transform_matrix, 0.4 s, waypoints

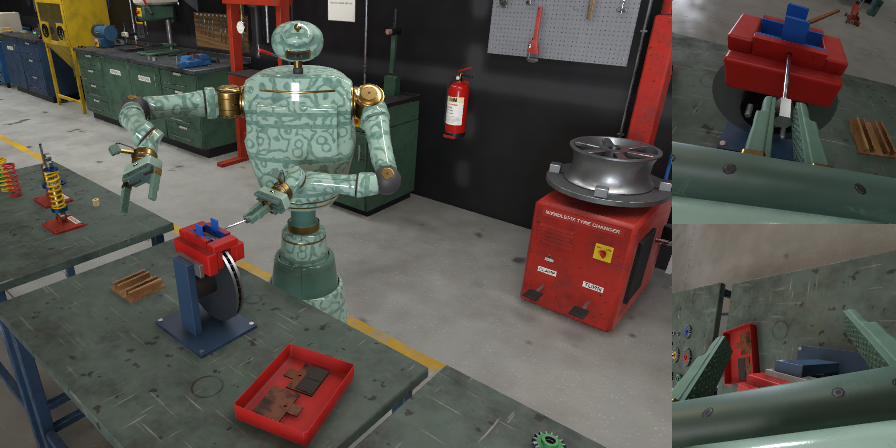R 593 -386 407, 77 6 -64, -31 -84 -45, 110. L 435 -118 296, 72 -61 -32, -65 -76 0, 18. Base. Camera 1907 192 960, -91 -3 -42, -3 100 0
right matrix: 0.558 -0.313 0.768 0.593 -0.547 -0.835 0.057 -0.386 0.624 -0.452 -0.638 0.407; gripper: 0.110
left matrix: 0.244 -0.648 0.722 0.435 -0.211 -0.762 -0.613 -0.118 0.947 -0.003 -0.322 0.296; gripper: 0.018
base: 0.000 0.000 0.000

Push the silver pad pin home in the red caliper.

left matrix: 0.244 -0.647 0.722 0.466 -0.210 -0.762 -0.612 -0.143 0.947 -0.003 -0.322 0.296; gripper: 0.000
